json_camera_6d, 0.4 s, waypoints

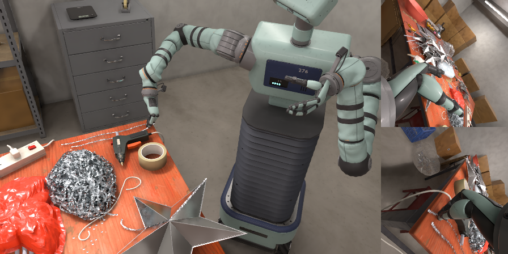R -167 -7 1312, -34 82 47, 41 57 -71, 0, tips 10 35 106, 15 41 105, 5 37 59. L 257 -87 842, -100 -8 1, 7 -84 54, 81, tips 13 10 103, 18 -89 104, 3 -89 105. Camera 825, 2 -78 -62
{"right": {"position": [-0.167, -0.007, 1.312], "rotation": [0.850, 0.047, 0.525, 0.407, 0.574, -0.710], "gripper": 0.000, "thumb": [0.010, 0.035, 0.106], "index": [0.015, 0.041, 0.105], "middle": [0.005, 0.037, 0.059]}, "left": {"position": [0.257, -0.087, 0.842], "rotation": [0.037, -0.539, -0.842, 0.073, -0.838, 0.540], "gripper": 0.081, "thumb": [0.013, 0.010, 0.103], "index": [0.018, -0.089, 0.104], "middle": [0.003, -0.089, 0.105]}}

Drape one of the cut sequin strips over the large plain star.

{"right": {"position": [-0.149, -0.010, 1.319], "rotation": [0.850, 0.044, 0.525, 0.409, 0.573, -0.710], "gripper": 0.000, "thumb": [0.013, 0.044, 0.104], "index": [0.015, 0.036, 0.104], "middle": [0.005, 0.037, 0.059]}, "left": {"position": [0.257, -0.087, 0.842], "rotation": [0.039, -0.539, -0.841, 0.073, -0.838, 0.540], "gripper": 0.081, "thumb": [0.013, 0.010, 0.103], "index": [0.018, -0.089, 0.104], "middle": [0.003, -0.089, 0.105]}}
